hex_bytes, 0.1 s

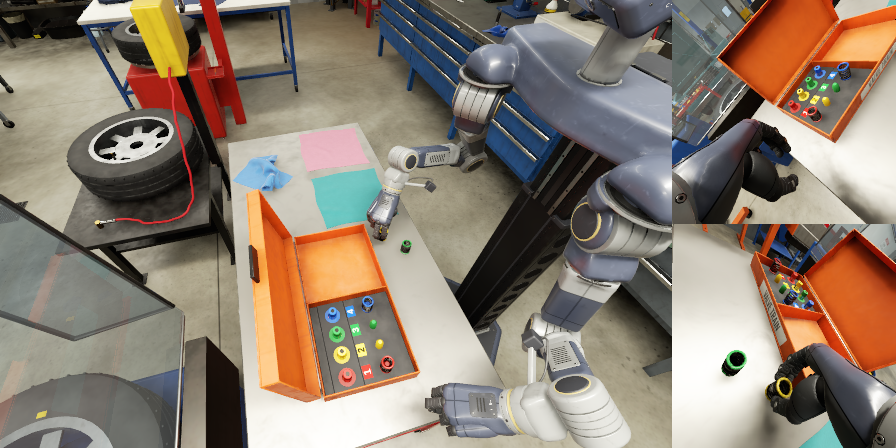R 144 770 599, 1 100 0, -51 1 -86, 21, tips 15 27 124, 25 62 126, 6 64 125, -9 40 59, -21 40 53. L 215 673 99, 0 100 0, 98 0 -17, 33, tips 15 -23 125, 23 -71 126, 7 -71 125, -10 -40 66, -22 -39 60. Base. Camera 817, -1 77 63, 100 1 0

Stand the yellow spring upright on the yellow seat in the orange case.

802802711800800800EEE8008008007FA7EE7F6800800800800800800800800800800800800800800800A86800800800800800800800800800800800800800800800800800800
